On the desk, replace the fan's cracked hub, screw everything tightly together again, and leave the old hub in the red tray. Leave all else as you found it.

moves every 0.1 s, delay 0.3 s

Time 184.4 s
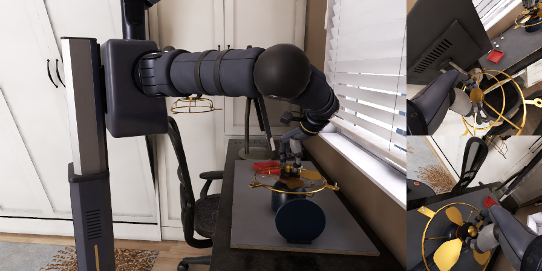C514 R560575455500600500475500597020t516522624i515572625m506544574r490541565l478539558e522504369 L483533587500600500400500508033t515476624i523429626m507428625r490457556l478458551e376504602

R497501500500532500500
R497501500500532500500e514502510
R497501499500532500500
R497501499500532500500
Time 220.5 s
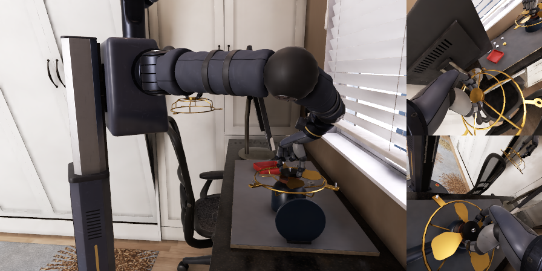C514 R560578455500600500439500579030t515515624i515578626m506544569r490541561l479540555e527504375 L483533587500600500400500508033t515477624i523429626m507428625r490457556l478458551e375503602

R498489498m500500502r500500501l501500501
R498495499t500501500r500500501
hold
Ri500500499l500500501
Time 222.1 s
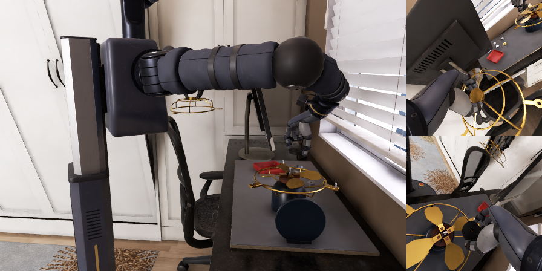C514 R570566468499600500455500589029t515516624i515577625m506544567r490541560l479540555e533499383 L483533587500600500400500508033t515477624i523429625m507428625r490457556l478458551e375503602

R520538528500513499500i500498500m500500502r500500502
R518540527500512499500
R515539527500511499500r500500501l501499501e514529559 Lt503481495i501509498m498510497
R511536526500509499500m500500501r500500501e510532558
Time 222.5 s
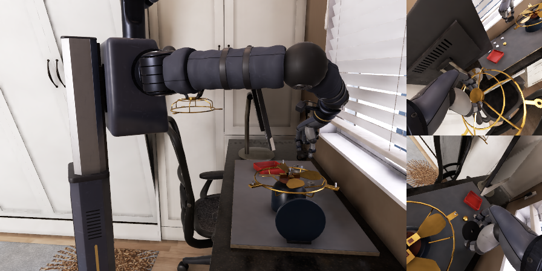C514 R583576486499600500479500598030t515515625i515577626m506544570r490541562l478540556e542504401 L483533587500600500400500508033t515477624i523429625m507428625r490457556l478458551e375503602

R508532521500507499500e506534554
R503530515500505500500m500500501
R497526509500502499500
R491523505
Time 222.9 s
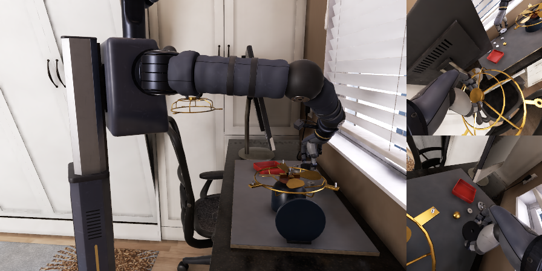C514 R590591497499600500492500600030t515515625i515578626m506544571r490541563l479539557e545510413 L483533587500600500400500508033t515477624i523429625m507428625r490457556l478458551e375503602

R488516503500498500500r500500501l500500501
R487509503
R486503504
R486500505
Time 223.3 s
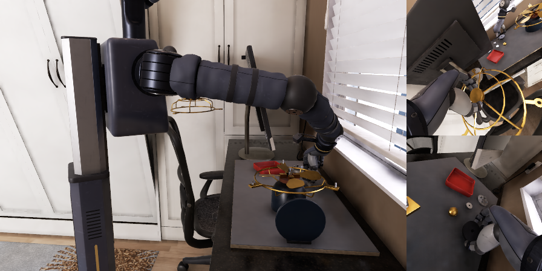C514 R594603501499600500499500600030t515515625i515578626m506544572r490541564l479539558e545518420 L483533587500600500400500508033t515477624i523429625m507428625r490457556l478458551e375503602

hold
hold
hold
hold
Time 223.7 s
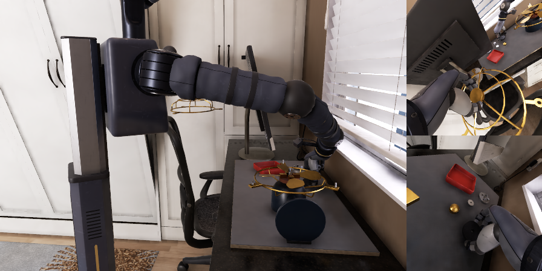C514 R594605500499600500500500600030t515515625i515578626m506544572r491541564l479539559e545520421 L483533587500600500400500508033t515477624i523429625m507428625r490457556l478458551e375503602

Rt500501500i500499500
R483499506t500501500i500500501
Rt500498500i500502500
Rt500497500i500503500
Rt500495500i500504499
Rt500492500i500508500m500500501
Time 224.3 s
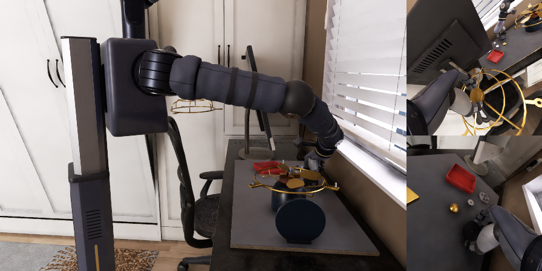C514 R594606500499600500500500600031t515515625i515579626m506544572r490541564l479539559e545520421 L483533587500600500400500508033t515477624i523429625m507428625r490457556l478458551e375503602

Rt500490500i500511500r500500501l500500501
Ri500508500m500500502
hold
hold
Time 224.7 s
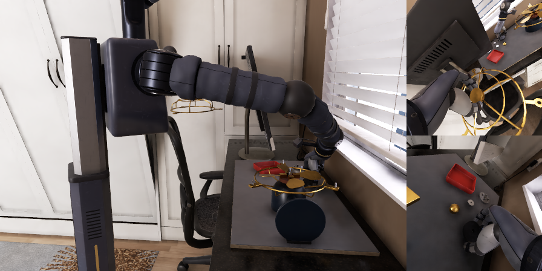C514 R594606500499600500500500600041t515508625i515585626m506544573r491541564l479539559e545520421 L483533587500600500400500508033t515477624i523429625m507428625r490457556l478458551e375503602

hold
Rr500499501
R485496506
R486491505
R486485504
R486480502
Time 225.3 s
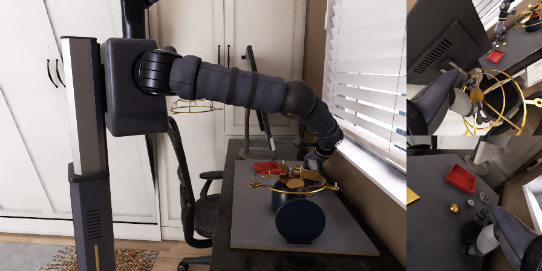C514 R594606500499600500500500600050t515502625i515591626m506544574r491540566l479539559e545520421 L483533587500600500400500508033t515477624i523429625m507428625r490457556l478458551e375503602

R484476497500495500500e502495514
R480474490500493500500
R478471482500491500500
R476467475499489500500
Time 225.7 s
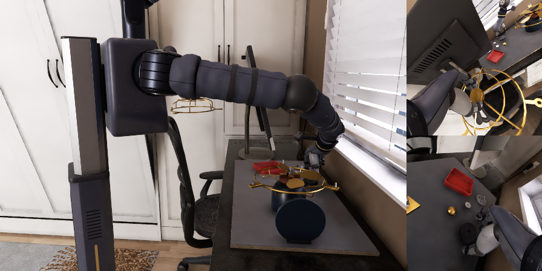C514 R594599499500600500499500600050t515502625i515591626m506544574r491540566l479539559e545517419 L483533587500600500400500508033t515477624i523429625m507428625r490457556l478458551e375503602

R474463472499488500500
R472462472500487501500
R472465470500486501500e497491491 Le526501513
R472471466499486501500e496492491
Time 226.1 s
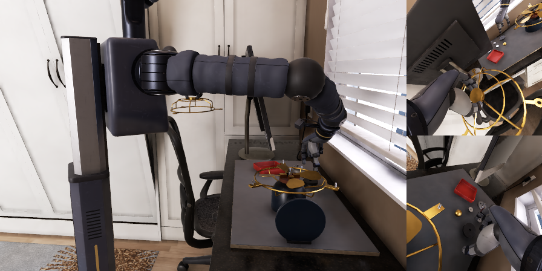C514 R588585490501600500487500599050t515502625i515591626m506544574r491540566l479539559e544508407 L483533587500600500400500508033t515477624i523429625m507428625r490457556l478458551e375503602

R471480463499485501500e495498490
R470491461499484501500e496503492
R471500461499484500500
R474505464499486500500
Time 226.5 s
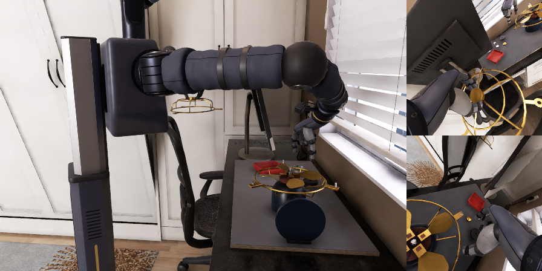C514 R575570475500600500464500593050t515502625i515591626m506544574r491540566l479539559e536500388 L483533587500600500400500508033t515477624i523429625m507428625r490457556l478458551e375503602

R477506470499488501500
R481505477500491501500
R486503483500493501500
R491502488499496501500
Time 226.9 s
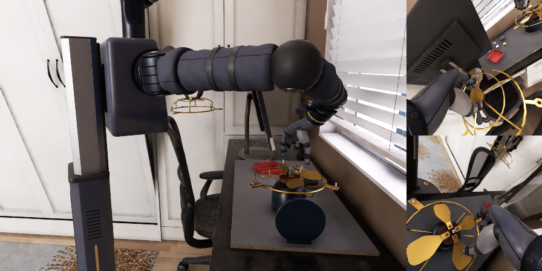C514 R565571461501600500447500585050t515502625i515591626m506544574r491540566l479539559e530501379 L483533587500600500400500508033t515477624i523429625m507428625r490457556l478458551e375503602

R494502493499498500500
hold
hold
hold
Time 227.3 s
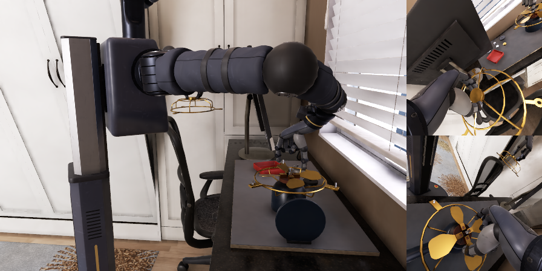C514 R560572455500600500439500579050t515502625i515591626m506544574r491540566l479539559e526503374 L483533587500600500400500508033t515477624i523429625m507428625r490457556l478458551e375503602

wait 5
R498504499500499500500
R498509499500498500500
R498514498500497500500
R498517498500497500500e521505525
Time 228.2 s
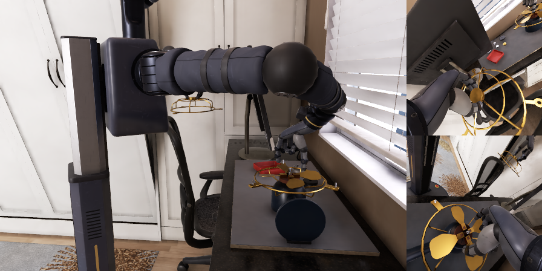C514 R560572455500600500438500579050t515502625i515591626m506544574r491540566l479539559e526503374 L483533587500600500400500508033t515477624i523429625m507428625r490457556l478458551e375503602

R498518499499497500500 Lt504480495
R498517499499497500500
R497514499500497500500
R498508498
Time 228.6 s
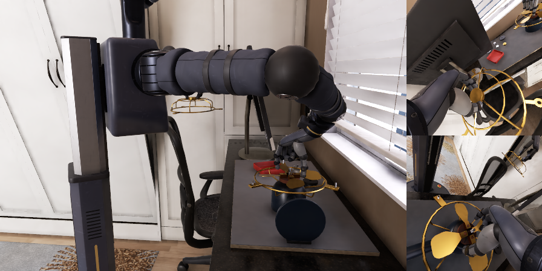C514 R560578455500600500435500576050t515502625i515591626m506544574r491540566l479539559e528504376 L483533587500600500400500508033t515477624i523429625m507428625r490457556l478458551e375503602

R499503498
R498501498
hold
Lt502481495
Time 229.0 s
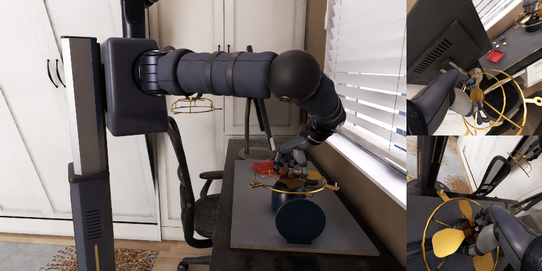C514 R560583455500600500433500574050t515502625i515591626m506544574r491540566l479539559e529506378 L483533587500600500400500508033t516477625i523429625m507429625r490457556l478458551e375503602

Rt500502500i500497500
Rt500510500i500490500
Rt500510500i500490500
Rt500510500i500490500
Rt500499500i501500500
Rt500506499i501493499m500500498r499501498l500500499
Rt501514498i502485498m500500497r500500497l501500497
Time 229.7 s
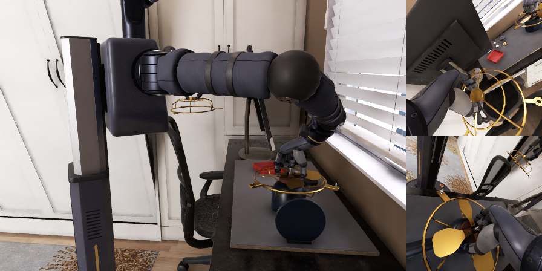C514 R560583455500600500433500574039t515510625i515583626m506544574r491540566l479539559e529506378 L483533587500600500400500508033t516477624i523429625m507429625r490457556l478458551e375503602

Rt501518498i501481498m500500497r500500497
Rt502520498i502478497m500500497r500500497l501501497
Rt502521497m500500497r500500497
Rm500500497r500500497l500500498
Rm500500497r500500497l500500498
Lt501480495
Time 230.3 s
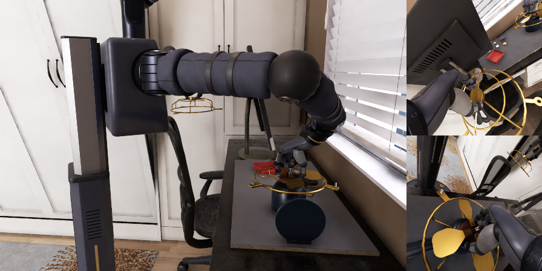C514 R560583455500600500433500574035t515512624i515581625m506544570r490540562l479540556e529506378 L483533587500600500400500508033t516477624i523429625m507429625r490457556l478458551e375503602

Rm500500497r500501497l500501498
hold
Rm500500497l500501498
Rm500501498r499501499
Lt502481495
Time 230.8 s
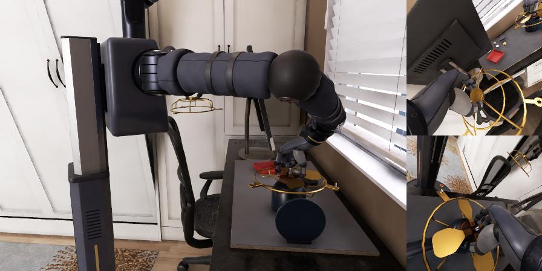C514 R560583455500600500433500574035t515512624i515581625m506544566r490540559l479540553e529506378 L483533587500600500400500508033t515477624i523429625m507428625r490457556l478458551e375503602

hold
R498497498m500500499r500501499l500501499
R498494498
R498491499
R498489499
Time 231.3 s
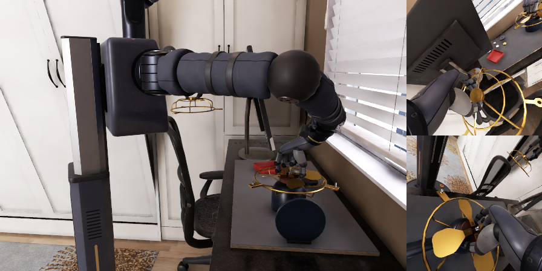C514 R560583455500600500433500574035t515513624i515581625m506545563r490542557l478541551e529506378 L483533587500600500400500508033t515477624i523429625m507428625r490457556l478458551e375503602

R498484498
R497480498
R498477499
R498477499e514492519
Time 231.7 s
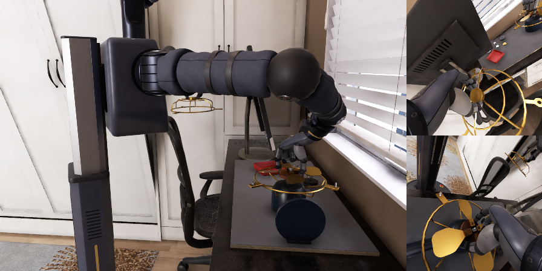C514 R560579455500600500433500574035t515512624i515581625m506545562r490542556l478542551e529505377 L483533587500600500400500508033t515477624i523429625m507428625r490457556l478458551e375503602

R498483499
R498489499
R498495499
hold
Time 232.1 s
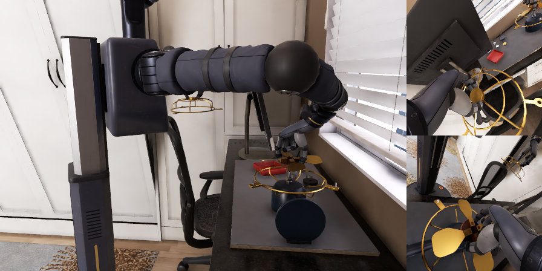C514 R560570455500600500433500574035t515512624i515581625m506545562r490542556l478542551e527502376 L483533587500600500400500508033t515477624i523429625m507428625r490457556l478458551e375503602

hold
R497498501
R495496506
R492497517
R489499527
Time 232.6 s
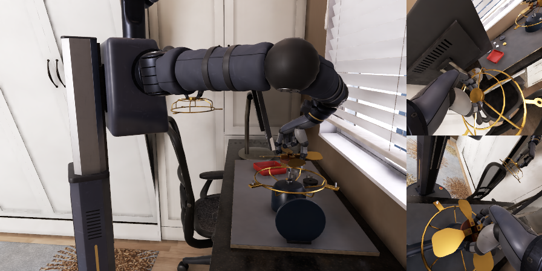C514 R560568455500600500433500574035t515512624i515581625m506545562r490542556l478542551e527501375 L483533587500600500400500508033t515477624i523429625m507428625r490457556l478458551e375503602

R486500537500499500500
R483500545e530498548
R481500550e530498553
R482499551e528499556
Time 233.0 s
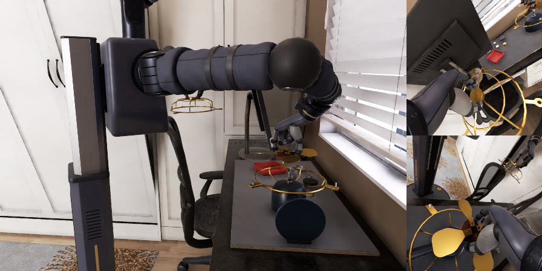C514 R558567462500600500433500574035t515512624i515581625m506545562r490542556l478542551e530500379 L483533587500600500400500508033t515477624i523429625m507428625r490457556l478458551e375503602

R481500549
R482502546
R484511541
R487522536500499499500e514515551
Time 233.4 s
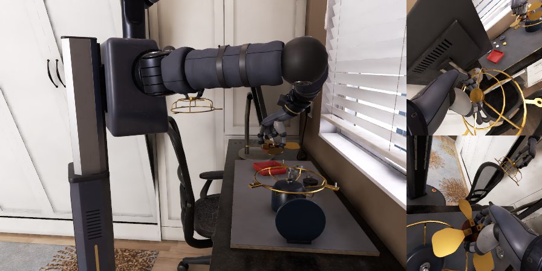C514 R551567484499600500432500574035t515512624i515581625m506545562r490542556l478542551e538498393 L483533587500600500400500508033t515477624i523429625m507428625r490457556l478458551e375503602

R490535526e511522546
R493543517e507530538
R494548510e504535532
R495548508e502538533
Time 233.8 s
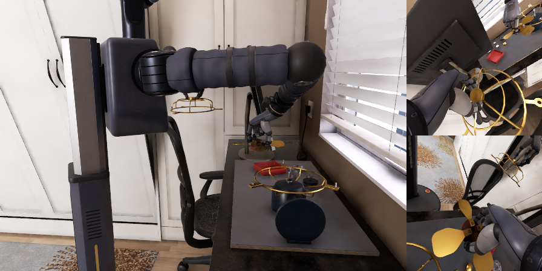C514 R544572503500600500432500573035t515512624i515581625m506545562r490542556l478542551e544499410 L483533587500600500400500508033t515477624i523429625m507428625r490457556l478458551e375503602

R495544506e500535530
R496538504
R498529501
R498522499
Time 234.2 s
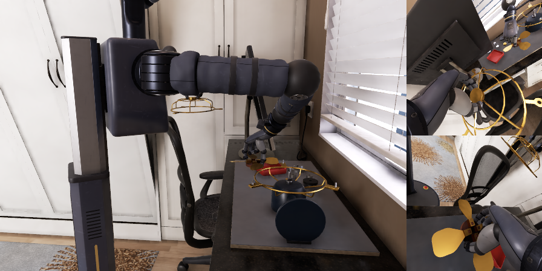C514 R542592509499600500432500573035t515512624i515581625m506545562r490542556l478542551e546510420 L483533587500600500400500508033t515477624i523429625m507428625r490457556l478458551e375503602

R498515499
R498509499
R499504499
hold
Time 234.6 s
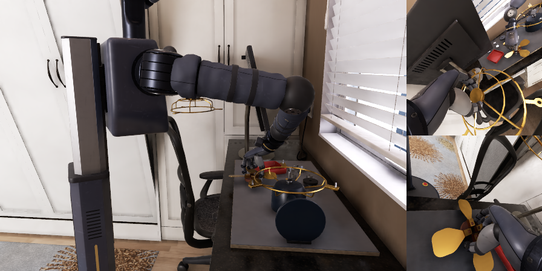C514 R542607511500600500432500573035t515512624i515581625m506545562r490542556l478542551e545520424 L483533587500600500400500508033t515477624i523429625m507428625r490457556l478458551e375503602

hold
hold
R498501498t501511499i500489499
Rt500499500i500499500
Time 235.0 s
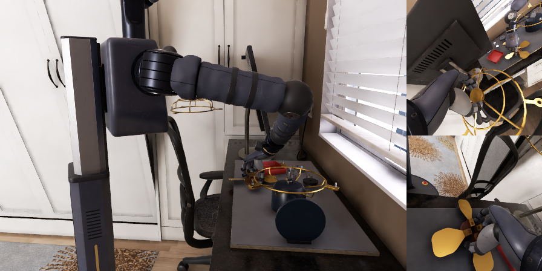C514 R542608511500600500432500573035t515512624i515581625m506545562r490542556l478542551e545520424 L483533587500600500400500508033t515477624i523429625m507428625r490457556l478458551e375503602

Rt500498500i500501500
Rt500498500i500503500
Rt500497500i500504500
Rt500493500i500509500m500499503r500499502l500499501
Rt500492500i501509500m500499507r500497503l501497503
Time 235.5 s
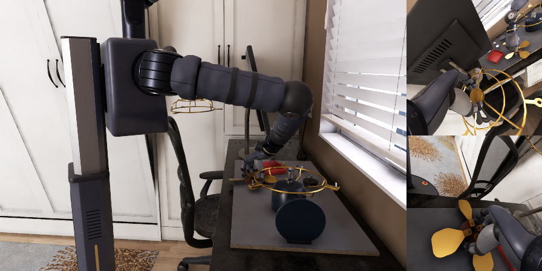C514 R542608510500600500432500573039t515510624i515583625m506545562r490542556l478542551e545520424 L483533587500600500400500508033t515477624i523429625m507428625r490457556l478458551e375503602

Rt500493500m500498507r500499506l500499504
Rt500495500i500501500m500500506r500499504l500499503
Ri500498500m500500505r500500503l501499506
Rt500501500m500501504r500500505
Rt500511501i500490501m500500501r500500503l501500502
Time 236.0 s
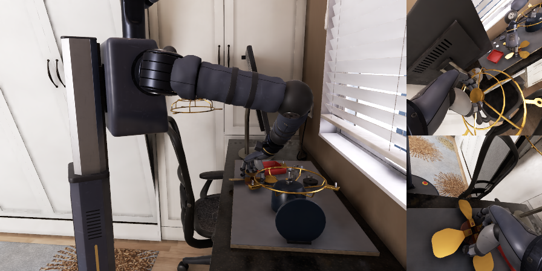C514 R542608510500600500432500573051t515502625i516592625m506543569r490540561l478540554e545520424 L483533587500600500400500508033t515477624i523429625m507428625r490457556l478458551e375503602

R499498499t501520500i501483500m500500497r500501498l500501498
R499493499t501522499i501480499r500500497l501500497
R499487499t500493499i500508499m500500502r500500502l500500502
R500481500499502500500t499490499i499511499r500500502l500500502e501496511
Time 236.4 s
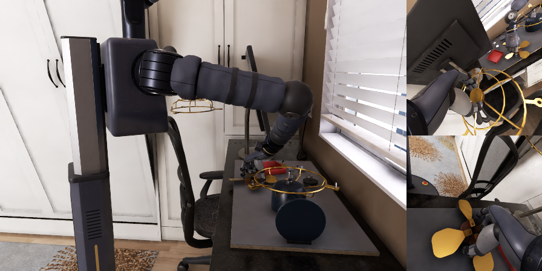C514 R542608511500600500432500573049t515503625i515589626m506544573r490540565l479539559e545520424 L483533587500600500400500508033t515477624i523429625m507428625r490457556l478458551e375503602

R504483500499506500500t499489499i499511499r500500502l500500502e501496510
R511490500498512501500t500496500i500504500r500500501l500500501e500500509
R518496499498519502500t500501500i500499500e500505509
R525497500497525503500t500502500r500500501e500506510
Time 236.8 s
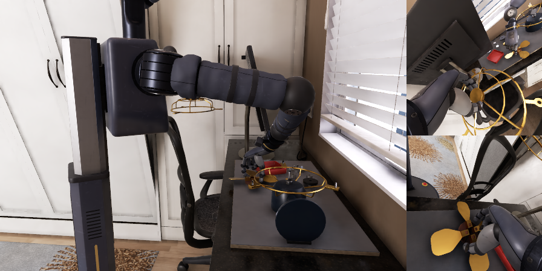C514 R542603511499600500432500574044t515506625i515588625m506543573r490540565l479539559e545517423 L483533587500600500400500508033t515477624i523429625m507428625r490457556l478458551e375503602

R529497500497529504500e500505510
R530496501498531505500e500504510
R531496501499532505500e501505513
R531495500499532504500e501503513
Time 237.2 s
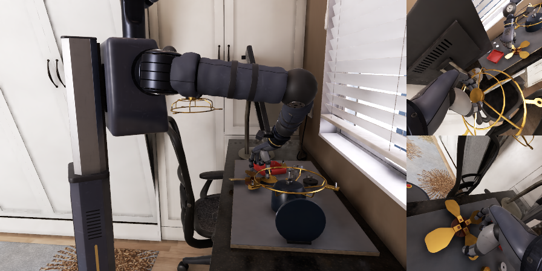C514 R550600511495600498455500589049t515503624i515591625m506543574r490540566l479539560e546513421 L483533587500600500400500508033t515477624i523429625m507428625r490457556l478458551e375503602

R530495500500532504500e502501518
R530496502501532505500
R528496505501532505500
R526497508501532504500
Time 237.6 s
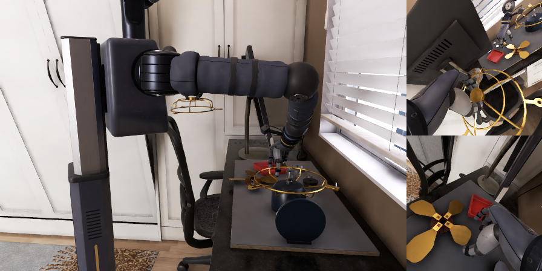C514 R564598512486599500501500600049t515503624i515591625m506543574r490540566l479539560e546508420 L483533587500600500400500508033t515477624i523429625m507428625r490457556l478458551e375503602

R523497512502532504500e501504534
R519498516503531504500e499503544
R513500515503525504500e498510538
R506498512503515503500e500523520
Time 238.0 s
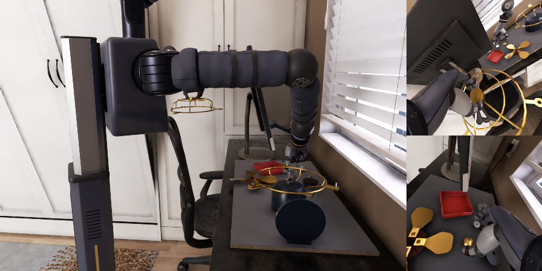C514 R578597514479597511548500588049t515503624i515591625m506543574r490540566l479539560e546500426 L483533587500600500400500508033t515477624i523429625m507428625r490457556l478458551e375502602

R500502504500510502500e502531505
R495500503501512502500e503530502
R492501500500512500500e503529496
R490504500498506495500e502524504
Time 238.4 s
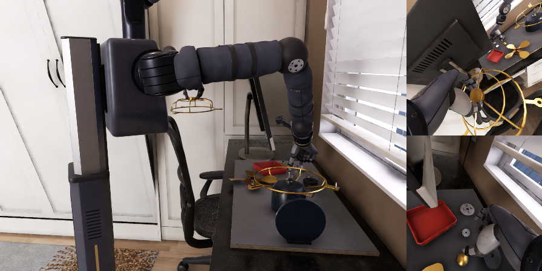C514 R587596520478595523576502565049t515503624i515591625m506543574r490540566l479539560e545493439 L483533588500600500400500508033t515477624i523429625m507428625r490457556l478458551e375503602

R491506498500508497500e500520509
R495504500500507496500e499519514
R500504511502515497500e498531519 Le526500512
R503505521503524499500e496541529
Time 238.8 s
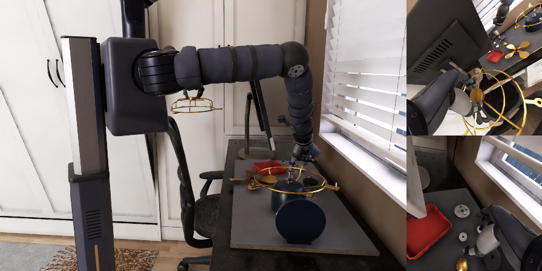C514 R590597521481595525585503553049t515503624i515591625m506543574r490540566l479539560e545497438 L483533587500600500400500508033t515477624i523429625m507428625r490457556l478458551e375503602

R500508526503525501500e492538541
R497508529503520501500e489536548
R495507525502515500500e487534545
R493506519501511500500
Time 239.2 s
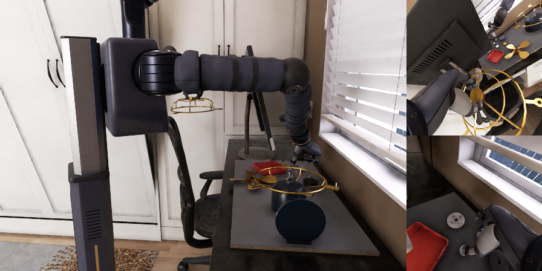C514 R595597527489593534596501528049t515503624i515591625m506543574r490540566l479539560e546508437 L483533587500600500400500508033t515477624i523429625m507428625r490457556l478458551e375502602

R492504512501507500500
R492502506501504500500
R492502502
Lt503481495i501508499m498510496
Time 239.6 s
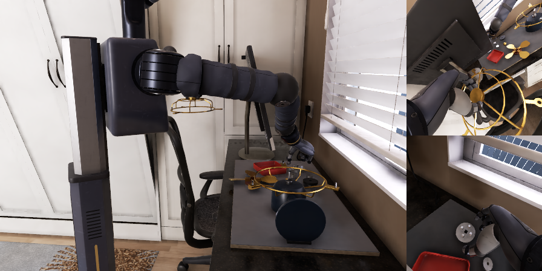C514 R596600540498592540600501503049t515503624i515591625m506543574r490540566l479539560e542517450 L483533588500600500400500508033t515477624i523429625m507428625r490457556l478458551e375502602

hold
hold
hold
Lt502482495
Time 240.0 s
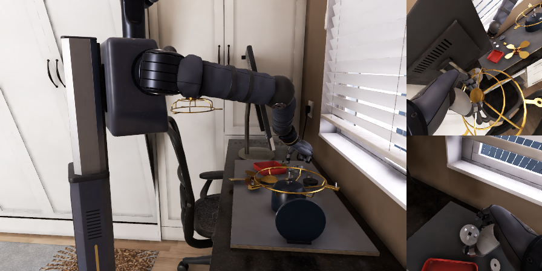C514 R596601542500591540600501500049t515503624i515591625m506543574r490540566l479539560e542518451 L483533587500600500400500508033t515477624i523429625m507428625r490457556l478458551e375502602

R492500498
Lt502483496m498509497
R491501498
Lt502482496m498510497
hold
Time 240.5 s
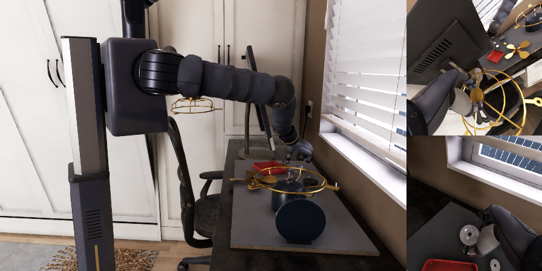C514 R597600542500591541600500500049t515503624i515591625m506543574r490540566l479539560e542518451 L483533587500600500400500508033t516476624i523429626m507428625r490457556l478458551e375502602

hold
Lt501483496m498509497
hold
Lt501485496i501507498
Lm498508497
hold
R491505498 Lt502481495i501509498m498510496
